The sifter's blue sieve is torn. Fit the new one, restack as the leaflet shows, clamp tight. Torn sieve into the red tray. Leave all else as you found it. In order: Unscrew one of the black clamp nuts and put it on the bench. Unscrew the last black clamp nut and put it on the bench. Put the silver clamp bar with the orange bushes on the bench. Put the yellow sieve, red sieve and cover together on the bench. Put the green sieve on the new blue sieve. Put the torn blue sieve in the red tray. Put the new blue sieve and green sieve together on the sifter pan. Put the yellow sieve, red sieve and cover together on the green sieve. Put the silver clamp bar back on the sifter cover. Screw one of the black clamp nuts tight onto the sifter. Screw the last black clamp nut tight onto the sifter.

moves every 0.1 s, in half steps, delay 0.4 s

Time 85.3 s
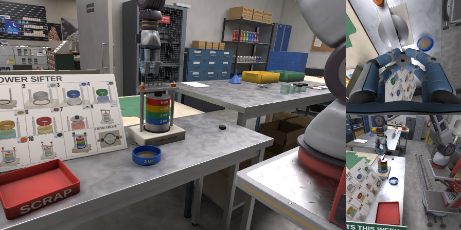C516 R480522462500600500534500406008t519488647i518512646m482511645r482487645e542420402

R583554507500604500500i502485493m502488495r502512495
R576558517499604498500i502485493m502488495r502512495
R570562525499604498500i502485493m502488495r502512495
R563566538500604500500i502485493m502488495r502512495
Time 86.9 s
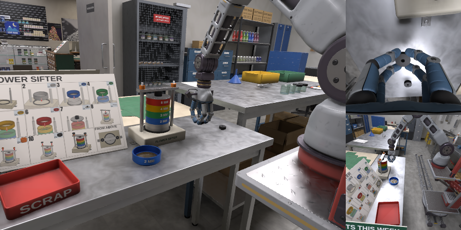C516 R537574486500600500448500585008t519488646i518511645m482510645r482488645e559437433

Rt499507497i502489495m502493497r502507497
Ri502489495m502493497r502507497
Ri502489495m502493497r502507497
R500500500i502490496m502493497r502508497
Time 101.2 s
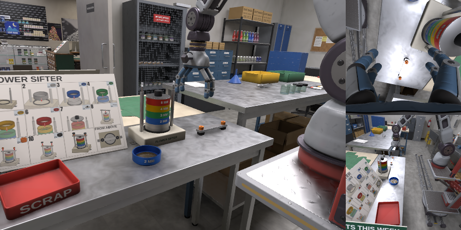C516 R523537461500600501419499558108t519438647i518562647m482562646r482438646e561410400

R439508562
R461526551
R478546531
R492560515
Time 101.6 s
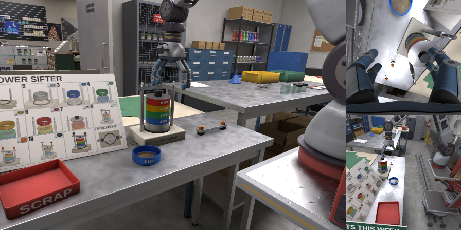C516 R501531462500600500412500548108t519437647i518562647m482562647r482438646e550416403

R497568505
R500568500
R500566500
R500554500
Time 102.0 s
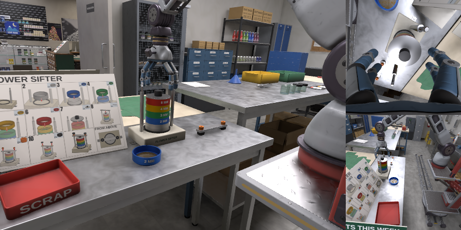C516 R489536473500600500411501546108t519437647i518562647m482562647r482438646e543426411

R500538500
R500520500
hold
hold
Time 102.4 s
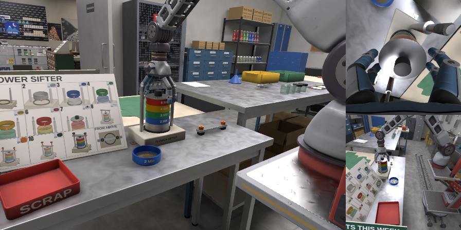C516 R489550474500600500411500546108t519437647i518562647m482562647r482438646e539432416

hold
hold
Rt500504500i500498499m500496500r500504500
R501500498t500508500i500495499m500493500r500508500
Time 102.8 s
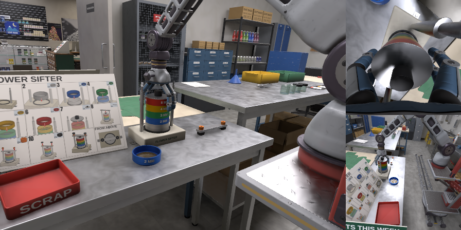C516 R489555474500600500411500546108t519437647i518562647m482562647r482438646e538434417

Rt500510500i500491500m500490500r500511500
R500500500t500509500i500490500m500489500r500511500
Rt500507500i500494500m500495500r500501500
Rt500499500i500499500m500499500r500502500
Rt500499501i500491501m500490501r500511501
Rt500506501i500482500m500481500r500521500
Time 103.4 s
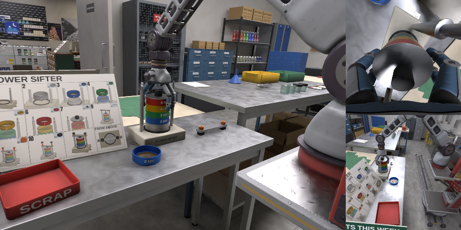C516 R489555474500600500411500546093t519446647i518555647m482554647r482446646e538434417

Rt500513501i500475499m500474499r500527499
R500498500r500527499
R500490500m500477499
R502478499
R503464497i500478499
R506460492
